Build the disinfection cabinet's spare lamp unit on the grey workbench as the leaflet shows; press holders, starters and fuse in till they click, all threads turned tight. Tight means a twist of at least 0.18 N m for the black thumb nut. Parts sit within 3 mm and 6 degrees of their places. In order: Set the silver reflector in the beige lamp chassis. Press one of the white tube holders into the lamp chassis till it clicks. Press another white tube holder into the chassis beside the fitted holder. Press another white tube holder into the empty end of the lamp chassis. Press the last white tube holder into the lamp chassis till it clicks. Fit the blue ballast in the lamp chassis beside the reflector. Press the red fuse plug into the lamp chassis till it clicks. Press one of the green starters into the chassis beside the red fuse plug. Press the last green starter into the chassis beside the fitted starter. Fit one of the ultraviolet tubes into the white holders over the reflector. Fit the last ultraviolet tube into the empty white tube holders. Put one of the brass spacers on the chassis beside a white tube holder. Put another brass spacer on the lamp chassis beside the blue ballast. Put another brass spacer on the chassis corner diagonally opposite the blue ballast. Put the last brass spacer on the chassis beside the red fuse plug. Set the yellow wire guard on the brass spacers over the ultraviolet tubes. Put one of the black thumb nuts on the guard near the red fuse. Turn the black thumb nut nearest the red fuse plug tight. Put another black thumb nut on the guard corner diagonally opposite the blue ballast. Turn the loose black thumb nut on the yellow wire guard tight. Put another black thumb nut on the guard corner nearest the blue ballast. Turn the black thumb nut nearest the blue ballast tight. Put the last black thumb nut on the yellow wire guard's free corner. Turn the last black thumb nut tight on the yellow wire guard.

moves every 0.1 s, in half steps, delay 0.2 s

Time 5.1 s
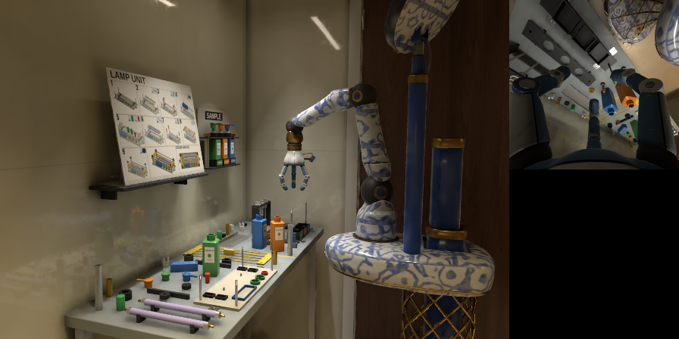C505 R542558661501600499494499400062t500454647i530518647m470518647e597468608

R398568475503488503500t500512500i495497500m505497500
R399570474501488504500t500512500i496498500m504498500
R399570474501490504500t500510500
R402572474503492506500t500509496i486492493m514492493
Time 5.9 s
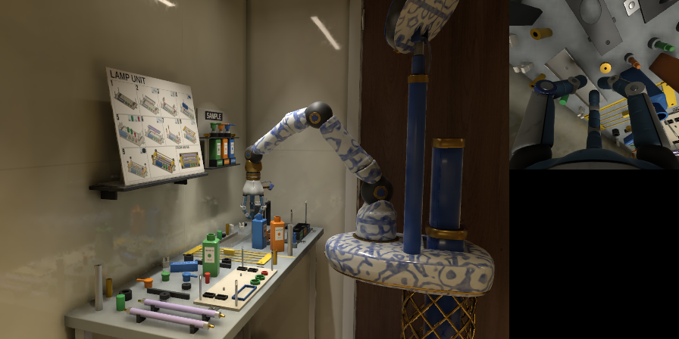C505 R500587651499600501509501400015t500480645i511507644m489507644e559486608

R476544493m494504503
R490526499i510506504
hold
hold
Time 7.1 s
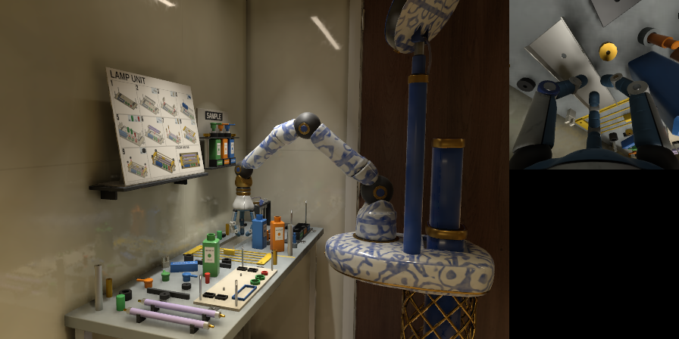C505 R493600642500600491513491401024t500480647i517510646m483510647e551494610

hold
R500514500
R499530499
R499534499
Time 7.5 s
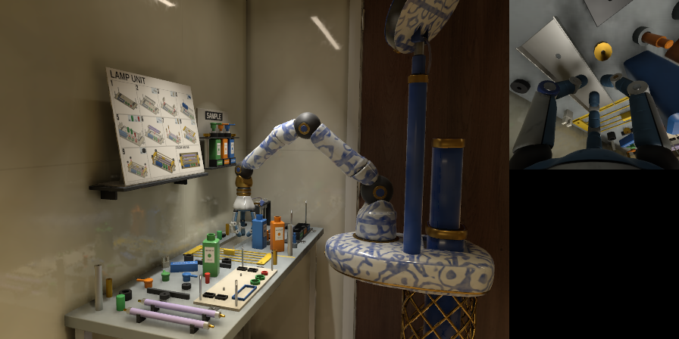C505 R493600641501599490513490401024t500480647i517510646m483510647e551494611

R501526499
R501514499
hold
hold
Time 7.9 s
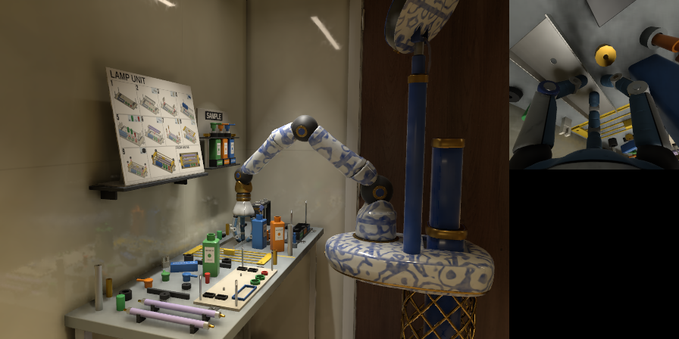C505 R493606641501599490513490401024t500480647i517510646m483510647e549496611

Rt500504500i496498500m505497499
Rm505497499
Rm505497500
Rt500503501i496498500m504498500
Rt500503501i496498500m503498500
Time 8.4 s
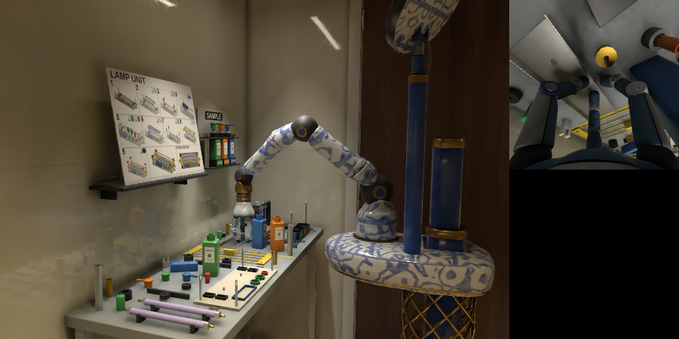C505 R493607641500600490513490401017t500484646i515509646m486508646e549497611

Rt500503501i496498500m504497500
Rt500504500i496498500m504497500
Rt500504500i496497500m504498500
Rt500504500i500500499m505498500
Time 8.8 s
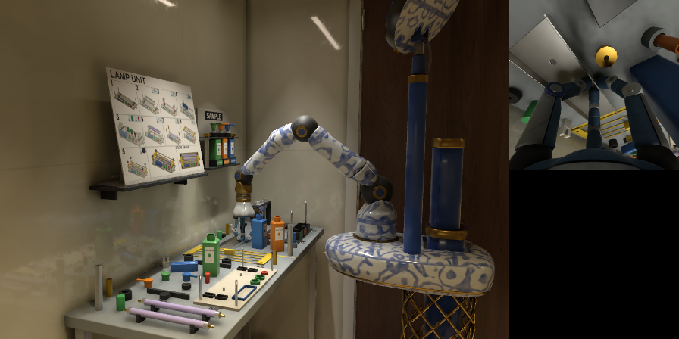C505 R493607641500600490513490401008t500488646i511507647m490506646e549497611

Rt500504501i501500500m504498500
Rt500504500
Rt500508495i486492493m512493492
Rt500516488i475486482m523486480
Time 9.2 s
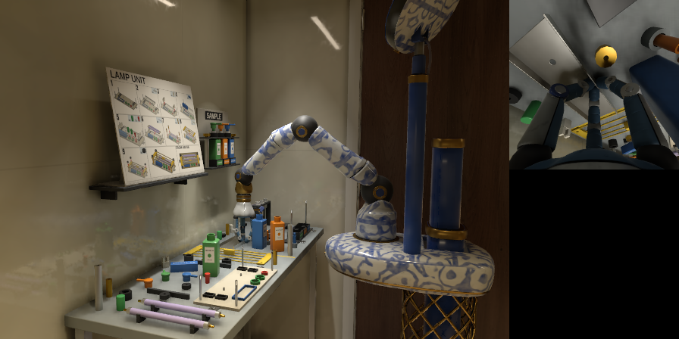C505 R493607641500600490513490401003t500492647i511506647m493504648e549497611

Rt500523482i467481472m531481470
R501500501i469483473
R501496501t500522484i470483474m529483472
R500490500m529483473
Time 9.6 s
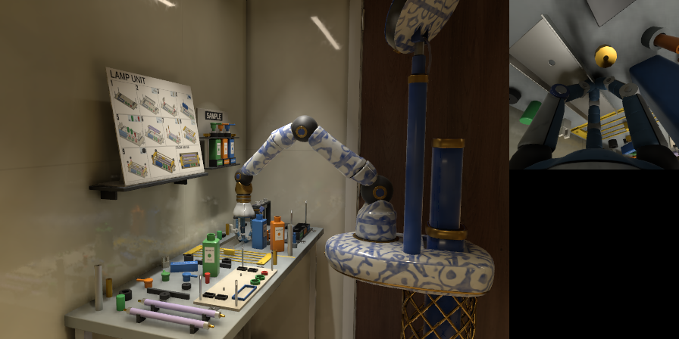C505 R493607641501599490513490401000t500494645i509504646m495503646e549497611

R500482500e501496493
R499476501t500522485
R499476501
R500480500
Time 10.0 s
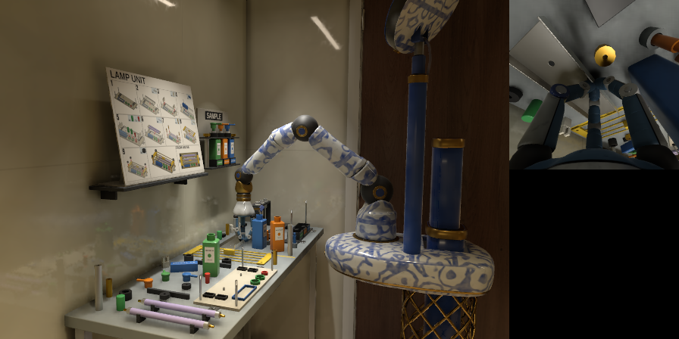C505 R493605641501599490513490401000t500494645i508504646m495503646e549496611

hold
hold
hold
R499478501497498500500
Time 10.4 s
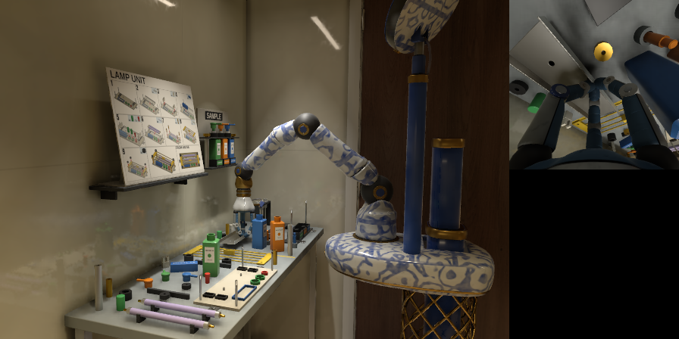C505 R493602641501599490513490401000t500494645i508504646m495503646e551494610

R496456499494496500500
R489438483490492499500
R481432465486488500500
R484434436486488500500
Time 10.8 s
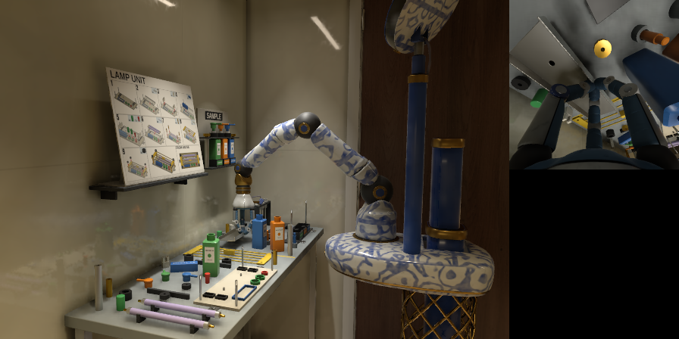C505 R493597641501599488514488402000t500494645i508504646m495503646e552493611

R494440412489492500500e522474469
R502450393e529470453
R506460385497500500500e536468452
R512466385499502501500e538470453
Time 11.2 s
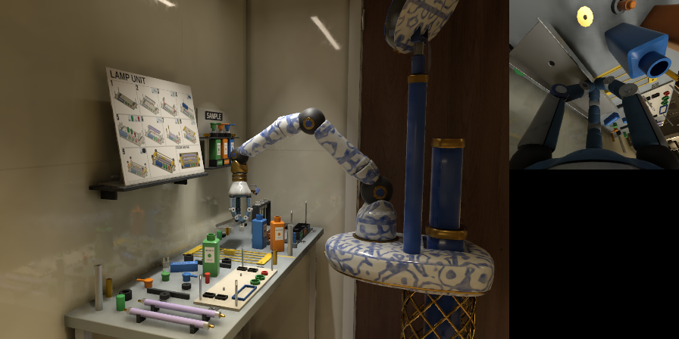C505 R490584629502598479521479404000t500494645i508504646m495503646e556489608

R515470385500502500500
R516476381503502500500
R516480381503504500500
R516482381503504500500
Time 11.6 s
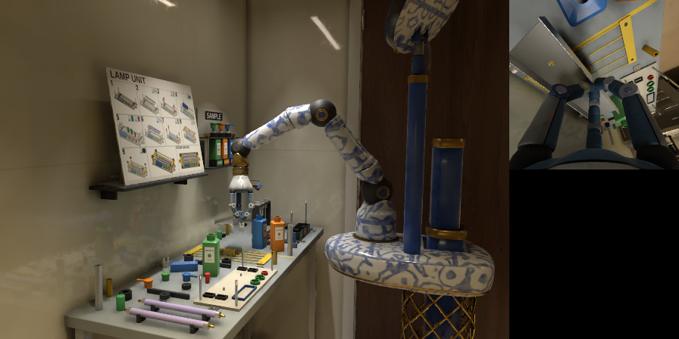C505 R492576604501598479521479404000t500494645i508504646m495503646e564483598

R516488381503504500500
R515494380503504500500
R515500380504504501500e514502452
R510510381504504501500e508508446
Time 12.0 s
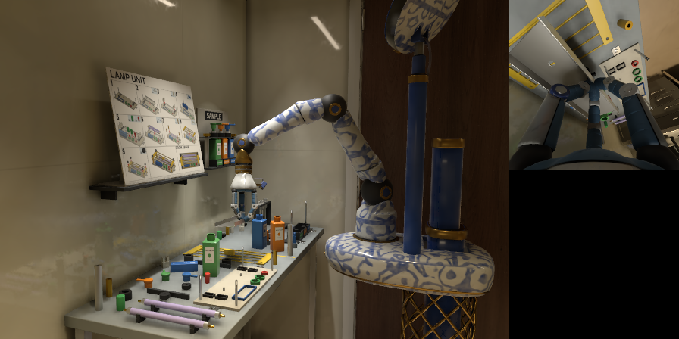C505 R495573579500598482518482403000t500494645i508504646m495503646e570479589

R509522383504504501500
R505536387504504501500
R502548393
R499562401503502503500
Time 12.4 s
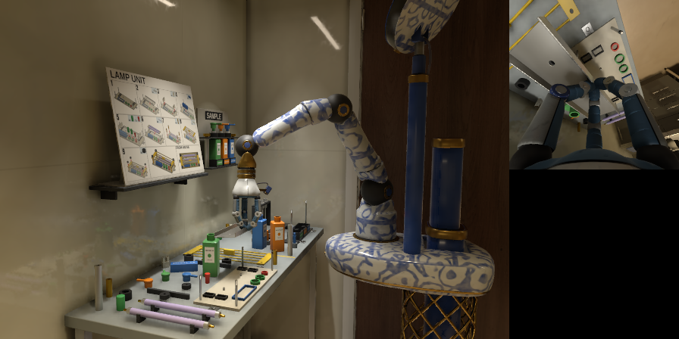C505 R497575554499599486515486402000t500494645i508504646m495503646e571481579

R497572412
R495574431
R493570448500500503500e480544455
R496558468
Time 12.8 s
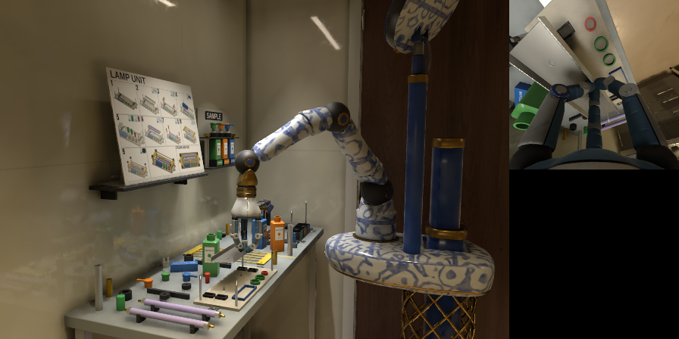C505 R497588533498599489514489402000t500494645i508504646m495503646e567489567

R498544484
R500524497
hold
R499500501
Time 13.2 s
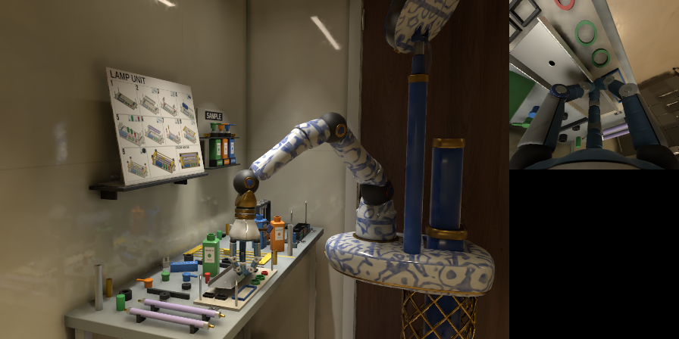C505 R496601525497599489514490402000t500494645i508504645m495503646e563497560

R499498501501500501500
hold
hold
hold
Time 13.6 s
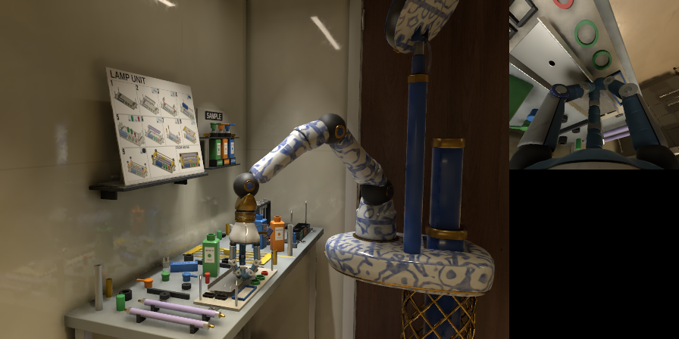C505 R496602525497599489514490402000t500494645i508504645m495503646e563498560

hold
R500500503501500501500
R499500504501502504500
R499500504501502504500
R500502503501502504500
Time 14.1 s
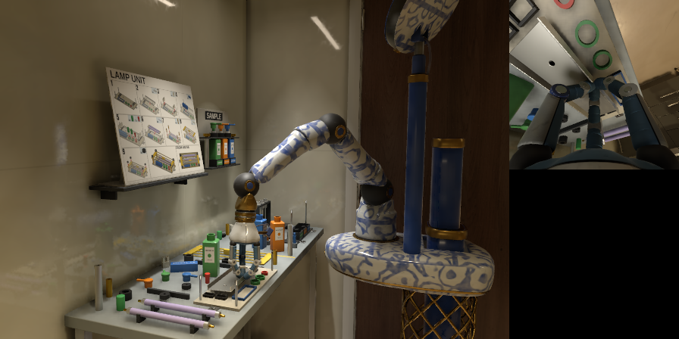C505 R496602525496599490514490401000t500494645i508504645m495503646e563497559

R500504503
R501506501501500501500
R501508501
R500508500
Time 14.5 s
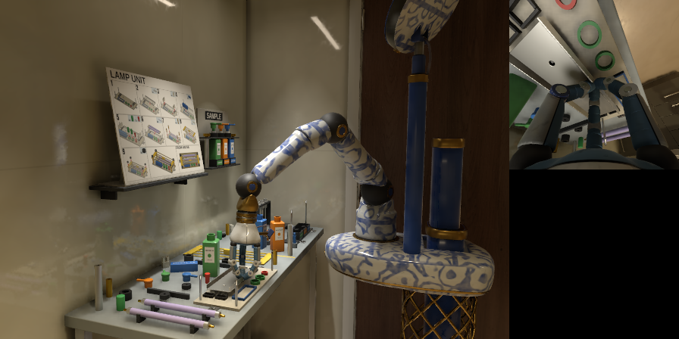C505 R496602526493599491513492401000t500494645i508504645m495503646e564497559

R500508500
R500508500
hold
hold
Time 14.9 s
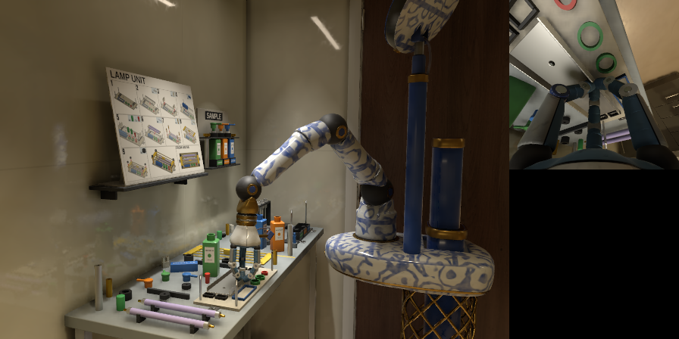C505 R496604526493599491513492401000t500494645i508504645m495503646e563498559

hold
R500500500t500519487i473485478m526484477
Rt500507494i485493490m512492489
Rt500492500i502502499m495503498
Rt500487502i508506501m488507501
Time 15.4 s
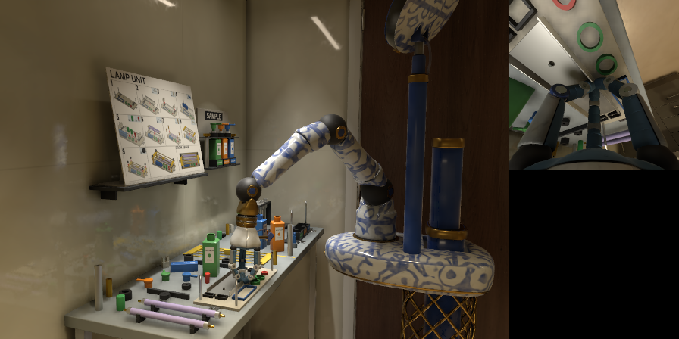C505 R496605526493599491513492401000t500494645i508504646m495503646e563498558

Rt500488502i509507501
Rt500491502
Rt500493502i503502501
hold
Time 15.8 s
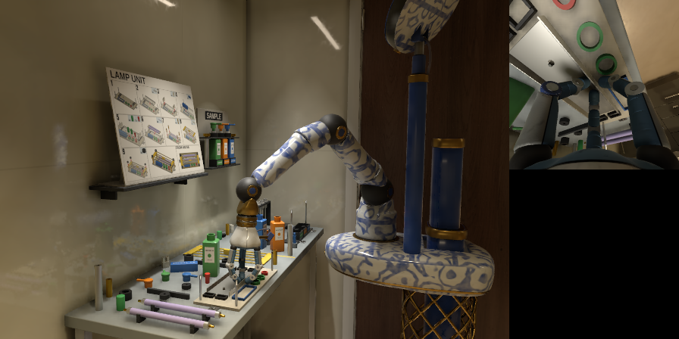C505 R496605526493599491513492401018t500484646i515509646m485508646e563498558

R500500500t500495502
R499498501i499499500
R499490501
R499480501
R507468507501504501500t500501500
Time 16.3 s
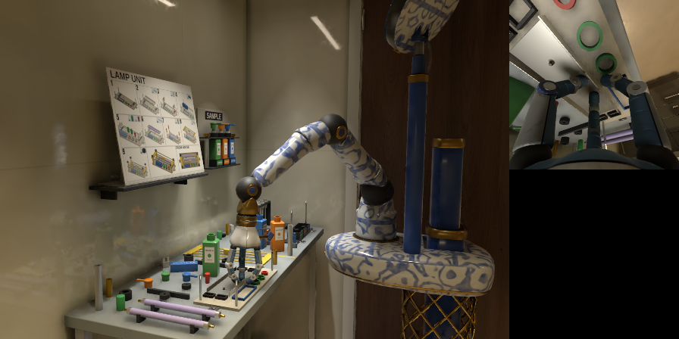C505 R496604526493599491513492401024t500479647i517510647m483510647e563498558

R518458515504508501500t500503499
R540454531509516503500
R561458549516526504500
R578462566518532507500
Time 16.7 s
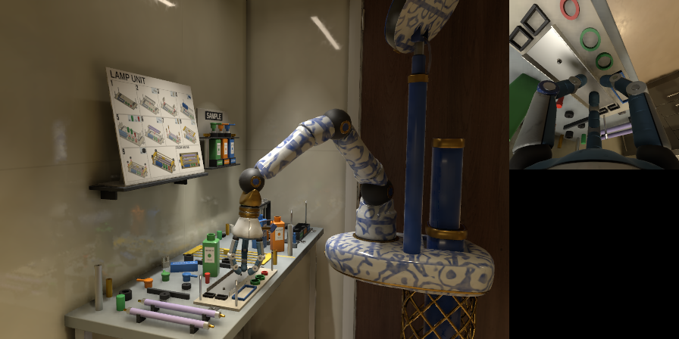C505 R498597528492599493509494401023t500479647i516509647m483510647e567494560

R583464581518534510500t500501500e592446515
R576464594517532511500
R564466603516528513500
R550466614511524511500
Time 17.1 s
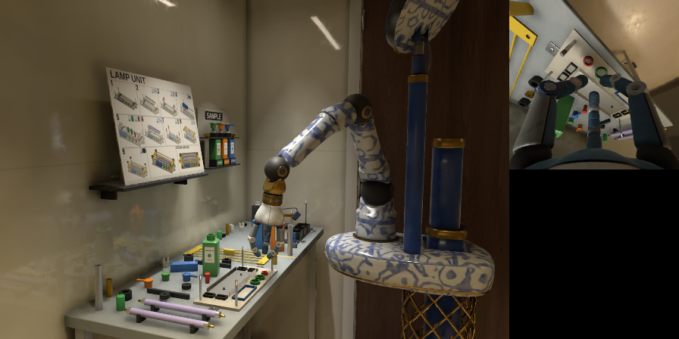C505 R513589543485599507487505401022t500481647i516509647m483510647e583482563

R535468619509518511500
R519470623504512510500
R508472626501508510500
R498474627499504510500
